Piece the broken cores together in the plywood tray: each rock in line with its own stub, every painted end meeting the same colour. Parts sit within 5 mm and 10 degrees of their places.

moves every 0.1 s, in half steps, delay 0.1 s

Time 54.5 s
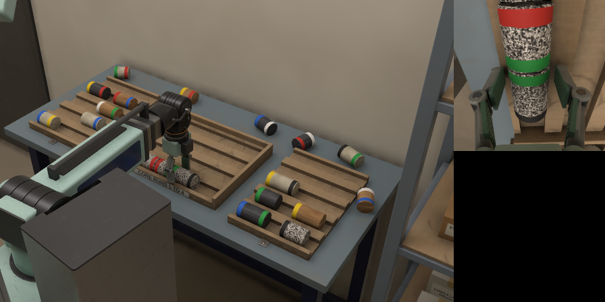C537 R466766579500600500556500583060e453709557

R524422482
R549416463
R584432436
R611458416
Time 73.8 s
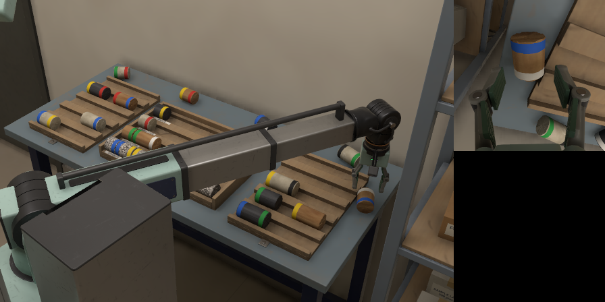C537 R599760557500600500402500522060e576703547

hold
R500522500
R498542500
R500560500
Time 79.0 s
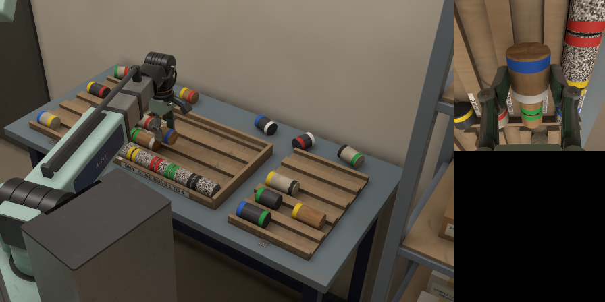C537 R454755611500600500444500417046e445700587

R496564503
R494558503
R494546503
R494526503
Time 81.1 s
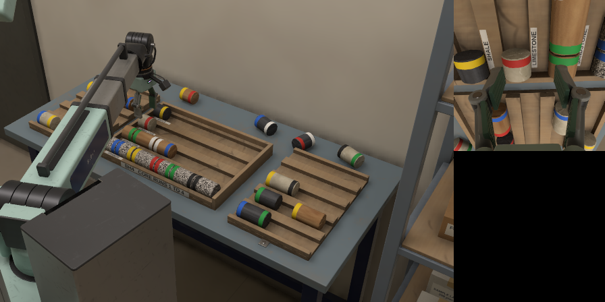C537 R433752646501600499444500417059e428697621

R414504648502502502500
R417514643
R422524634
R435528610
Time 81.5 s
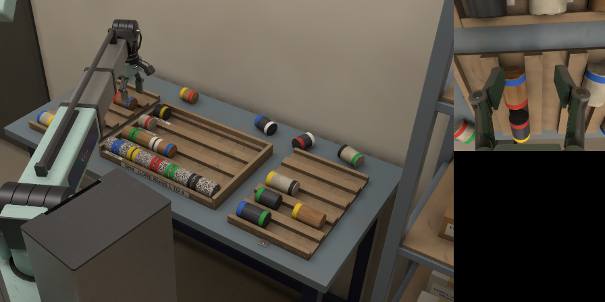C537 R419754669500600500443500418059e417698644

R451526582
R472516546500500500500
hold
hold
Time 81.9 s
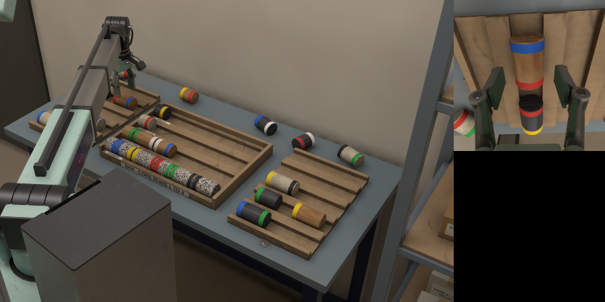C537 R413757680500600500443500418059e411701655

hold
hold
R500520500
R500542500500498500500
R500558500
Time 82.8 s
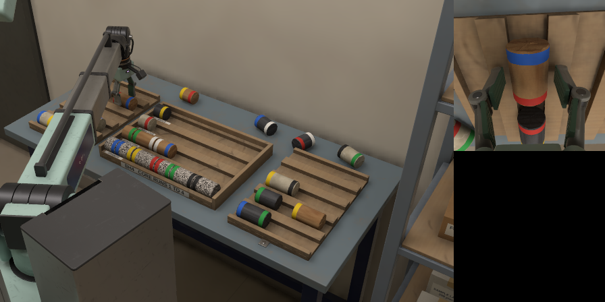C537 R413767680500600500444500417060e411710655

R500502500500500500475
hold
hold
hold
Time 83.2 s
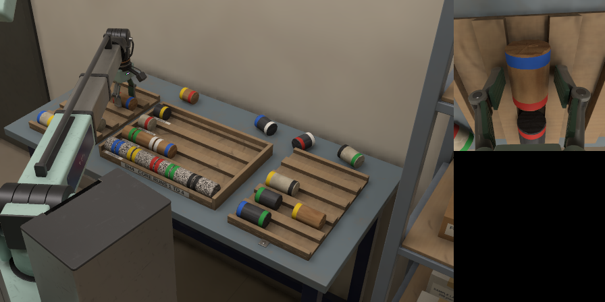C537 R413767680500600500444500417046e411710655

hold
hold
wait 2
R500474500
R502446498500496500500
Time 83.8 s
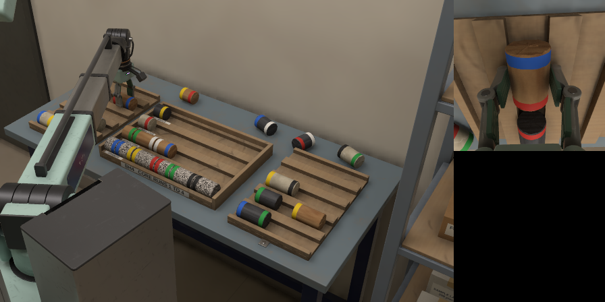C537 R413767680500600500444500417046e411710655

R512412482500480500500
R525398462500458500500
R545414435500428500500
R562442412500402502500
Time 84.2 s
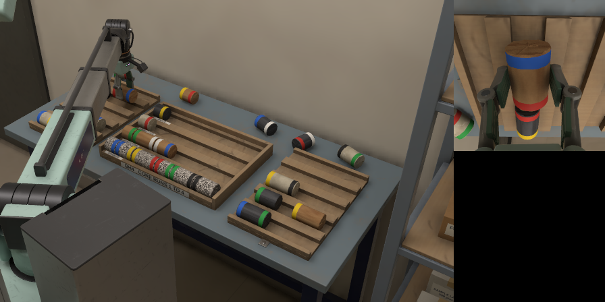C537 R415754677500600500456500410046e414697650

R572472397500386500500
R577488390500378500500
R577494390500374500500
R577498390500374500500
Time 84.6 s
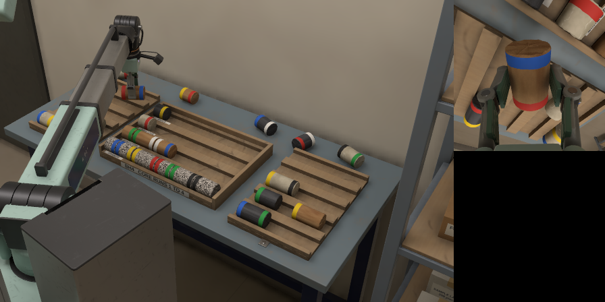C537 R427749660500600500517500401046e425694633

R577498390500374500500
R577498390500374498500
R577498390500374498500
R577498390500374498500
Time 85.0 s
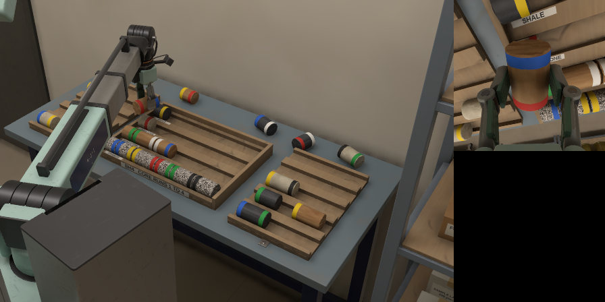C537 R439749642500600501577501436046e435695616

R577500390498374500500
R577500390498374500500
R577502390500374498500
R575504390500374498500
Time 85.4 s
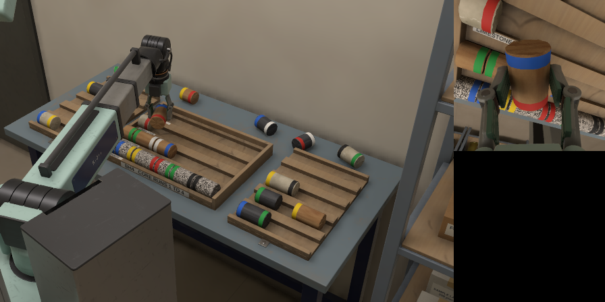C537 R452749624499600500600501502046e446695599

R576512392500376498500
R572518397500380500500
R561520415500400500500
R545518435500424500500
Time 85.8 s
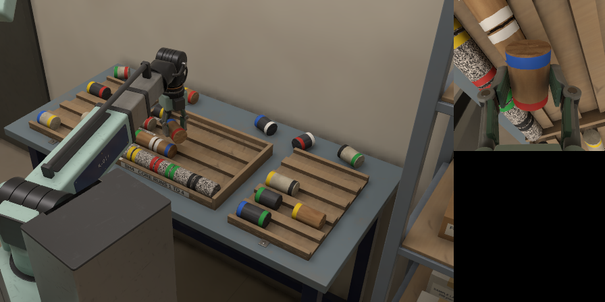C537 R465752607499600500576500565046e455697583

R527510462500454498500
hold
R503500493
hold
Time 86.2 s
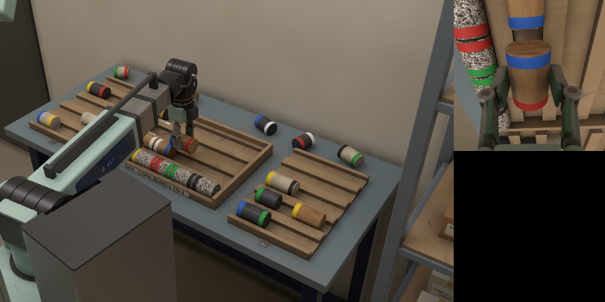C537 R469754601500600500556500583046e457699578

hold
R500498500
R500508500
R498524502
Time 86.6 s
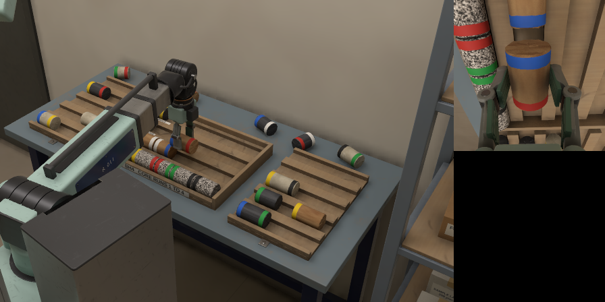C537 R469755600500600500556500583046e457699578

R496544503
R494560503
R492562503
R493552505
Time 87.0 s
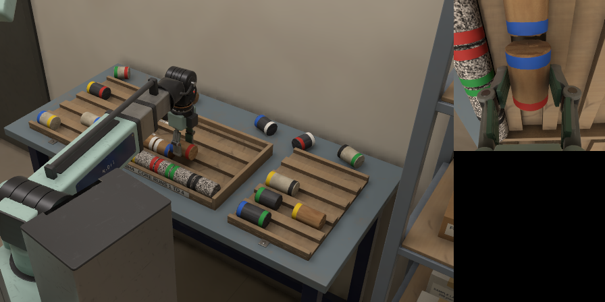C537 R468763601500600500556500583046e457706579

R493534505
hold
R498506500500500500513
hold
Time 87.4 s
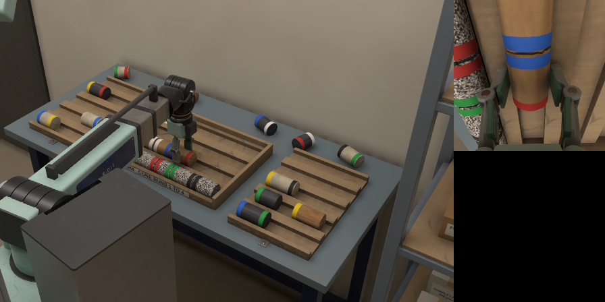C537 R467767602500600500556500583046e456710579

hold
hold
hold
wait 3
R500476500
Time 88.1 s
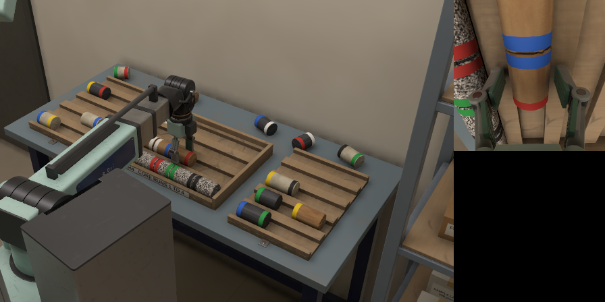C537 R467767601500600500556500583060e456710579

R499450504
R500424526
R500416555
R502432597500502500500
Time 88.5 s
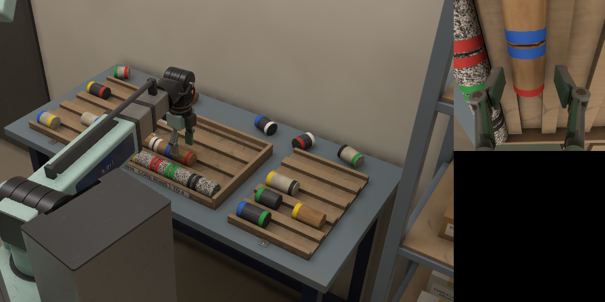C537 R467757605500600500556500583060e456702582

R500456631
R502480655500504500500
R502494669
R500498672500504500500
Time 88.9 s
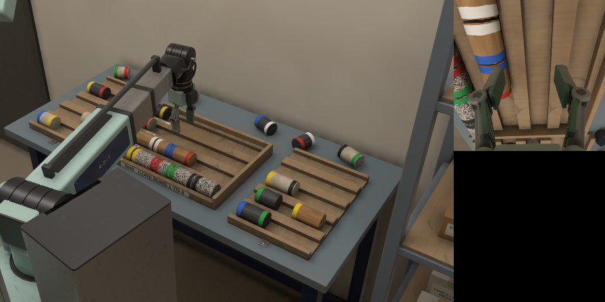C537 R468752628500600500557500582060e458697605

R500500674
R500500672500504502500
R500502672
R500504672
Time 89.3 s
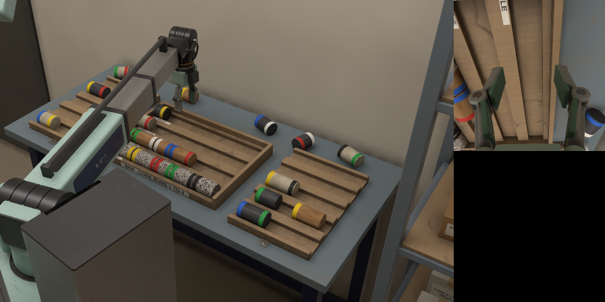C537 R468752656500600499559501581060e459697633

R500508670502502500500
R499522664502504500500
R502538653
R502544625
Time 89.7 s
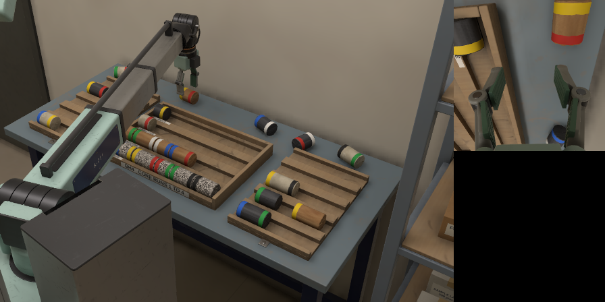C537 R468755683500600500560500580060e460699659

R501538593500502500500
R499524553
hold
hold
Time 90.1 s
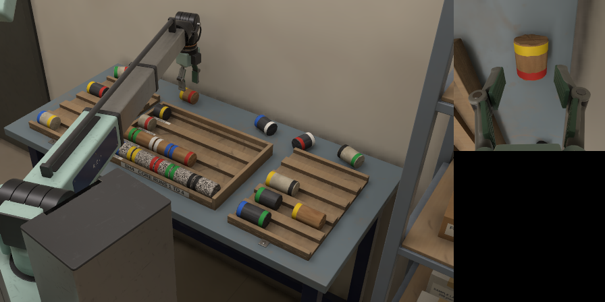C537 R467760695500600499561501579060e460703671

hold
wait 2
R502522500
R502544500
R502560500
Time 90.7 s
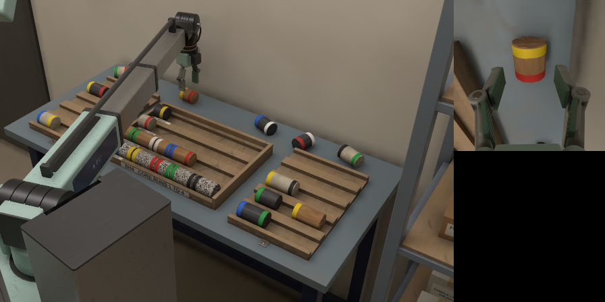C537 R468761695500600500561500579060e461706671

R500558500
R500542498
hold
hold
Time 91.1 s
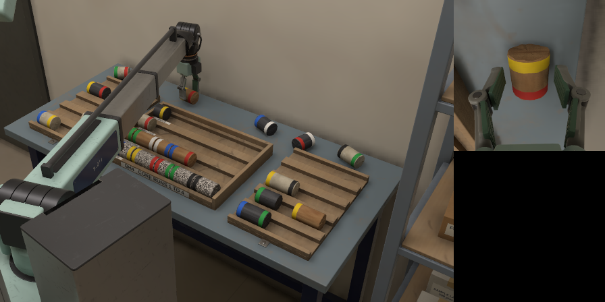C537 R468770695500600500561500579060e461713671

R500500500500500500475
hold
hold
R500500500
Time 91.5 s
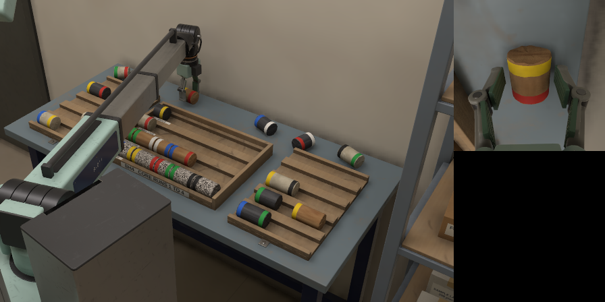C537 R468770695500600500561500579046e461713671

hold
hold
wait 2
R500478500
R500452500
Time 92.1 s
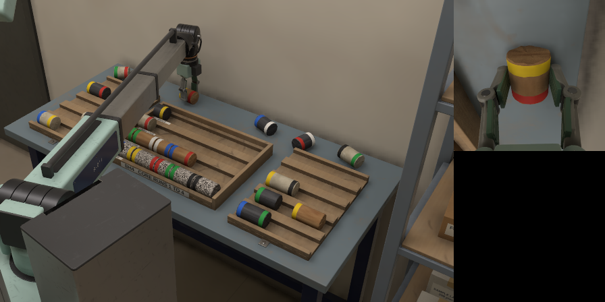C537 R468770695500600500561500579046e461713671

R501416496500504500500
R502394486500512500500
R507400452500540500500
R512418415500570500500
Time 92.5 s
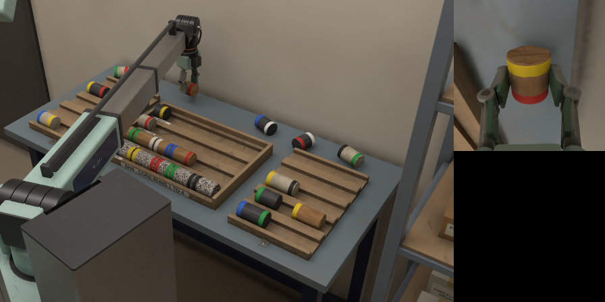C537 R468756693500600500566500575046e461700669

R516450383500596500500
R518474370500610500500
R517490366500614500500
R519496366500616500500
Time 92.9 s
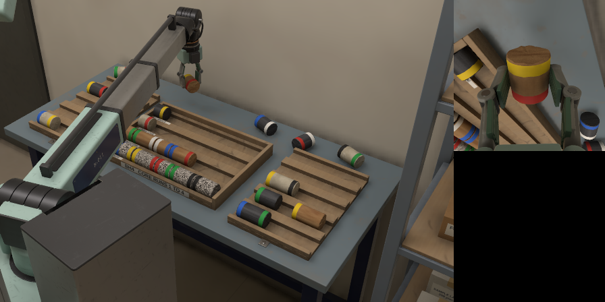C537 R471749673500600500596500527046e463694649

R519498364500616500500
R519498364500618500500
R519500364498618500500
R519498364498616500500
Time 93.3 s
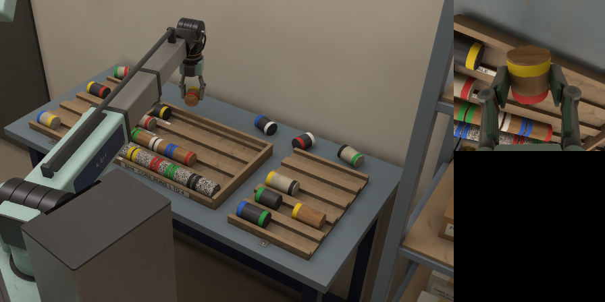C537 R474749651500600501593500462046e465694627

R519498364498616500500
R519498364500616500500
R519498364500618500500
R519500364500616500500
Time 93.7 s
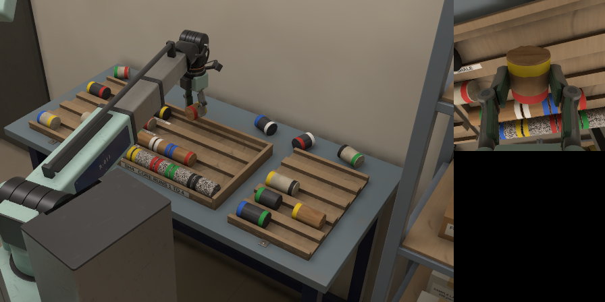C537 R477749631500600500557500418046e466695606

R519502364498616500500
R519506364498616500500
R520514368498614500500
R517520374500608500500
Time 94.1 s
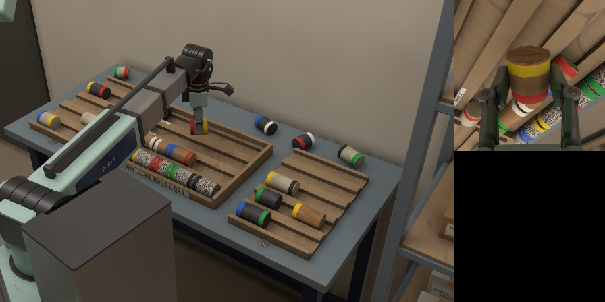C537 R480750609500600500495500400046e468696585

R514522397500590500500
R509518422500568500500
R506512455498540500500
R503504479
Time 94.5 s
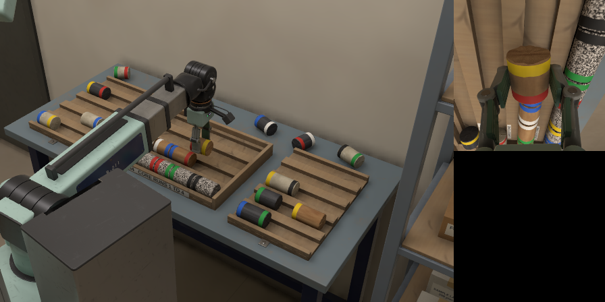C537 R482753593500600501448500415046e469699571

hold
hold
hold
R498516500
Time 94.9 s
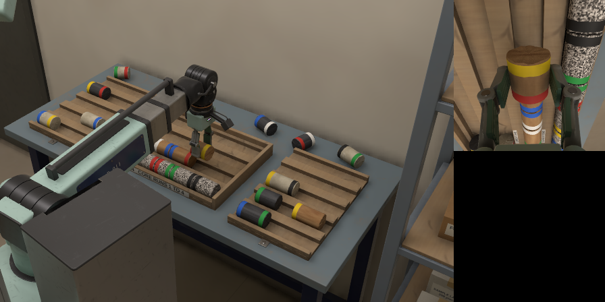C537 R483754591500600500444499417046e469699571

R498536500
R496556503
R495564505502500498500
R493558505
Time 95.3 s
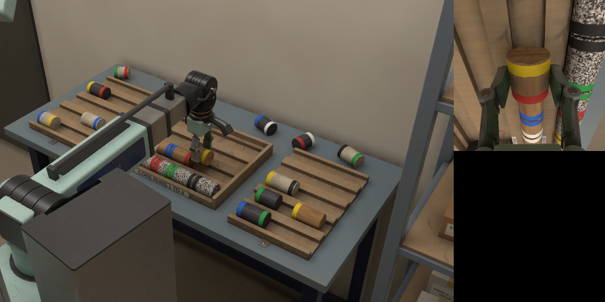C537 R482763592500600500444500417046e468705571

R493544505
R494526503500500500500
R496512501500500500513
hold
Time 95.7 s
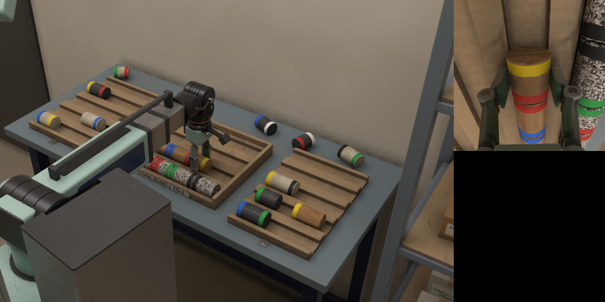C537 R481767592500600500444500417047e467710571

hold
hold
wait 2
R500476500
R504452497
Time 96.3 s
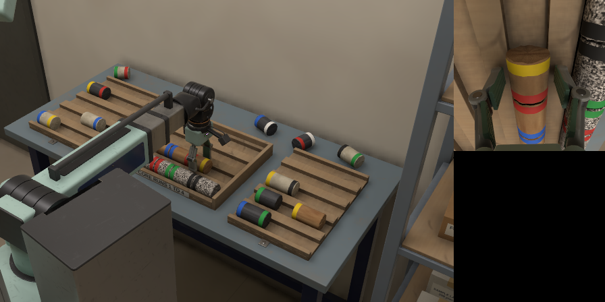C537 R481767592500600500444500417059e467709571

R520424485
R544416468
R577432443
R606456420
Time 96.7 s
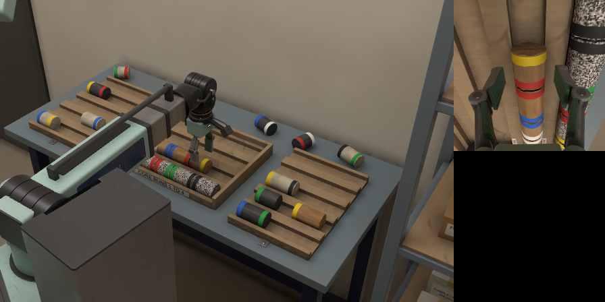C537 R487754588500600501444501417059e472699568

R624482406
R633494398
R635498396
R637500396
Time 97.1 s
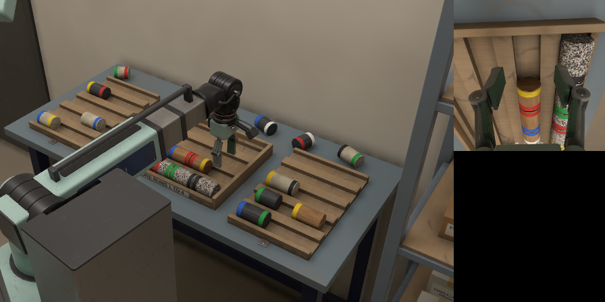C537 R505752574500600501444501417059e489697555

R639500396
R639502395
R639502396
R637506396
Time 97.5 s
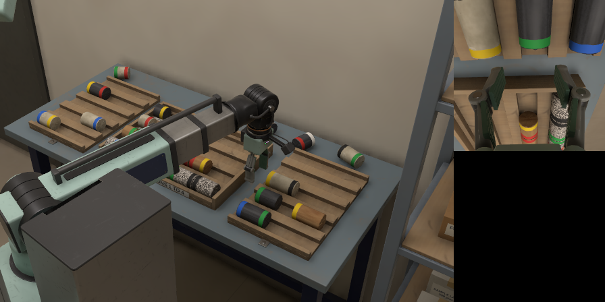C537 R530752555500600501444501417059e509697541

R633514400
R626522405
R604526423
R576524441
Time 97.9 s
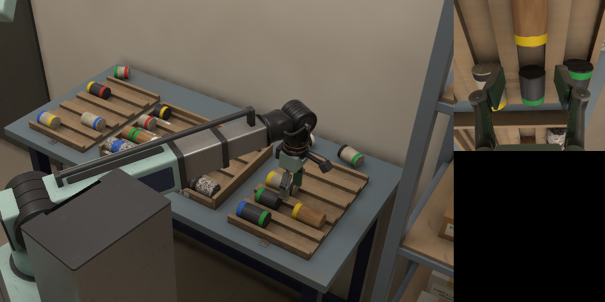C537 R551755540500600501444501417059e528699529

R544518466
hold
hold
hold
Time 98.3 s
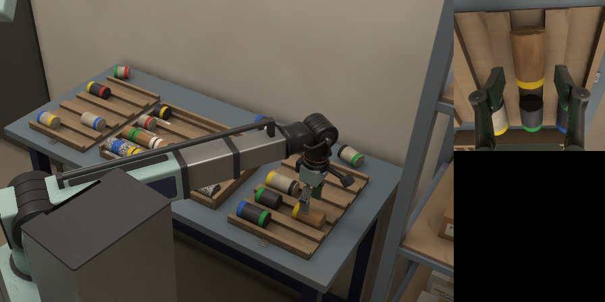C537 R557757535500600500444500417059e533701526

hold
R500520502
R500542502
R500558502
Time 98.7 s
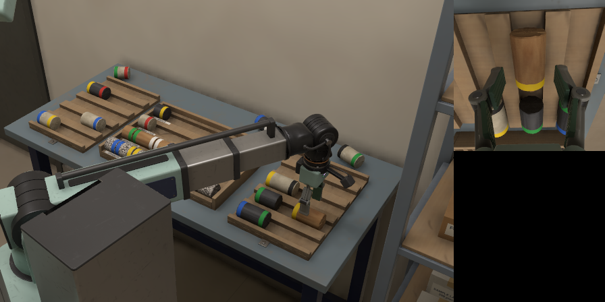C537 R557761536500600500444501417059e533703526

R500558500
R498540500
R500522500
hold
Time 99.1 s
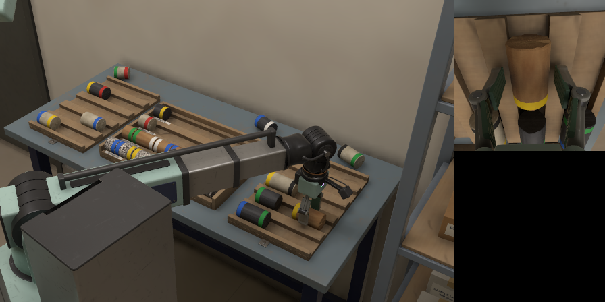C537 R557767536500600500444500417059e533710526

R500502500500500500475
hold
hold
hold
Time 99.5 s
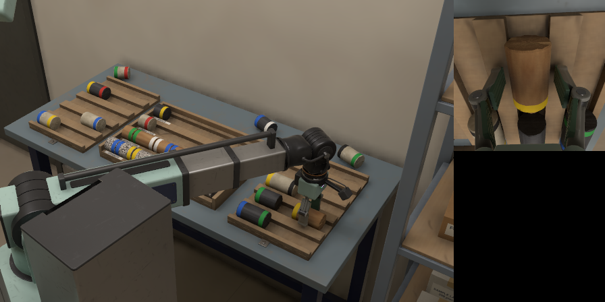C537 R557767536500600500444500417047e533710526

hold
hold
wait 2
R500476500
R498452502
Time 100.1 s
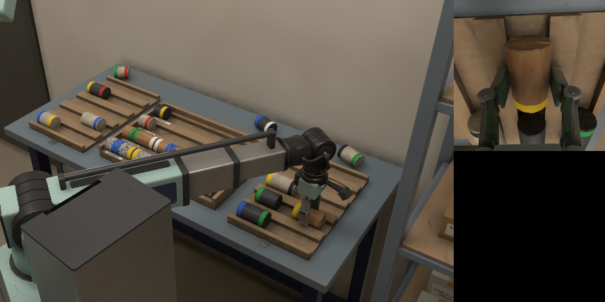C537 R557767536500600500444500417046e533710526

R489418510
R473402520
R442412545
R411436567
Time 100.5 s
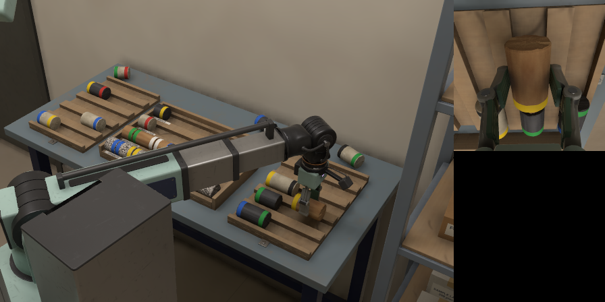C537 R553753539501600500444500417046e530698528

R385466587
R372484597
R369494601
R367498602
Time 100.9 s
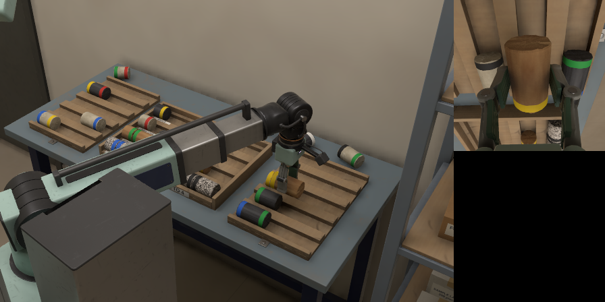C537 R534749553501600500444500417046e512695540

R367500604
R367504602
R373512599
R380518594
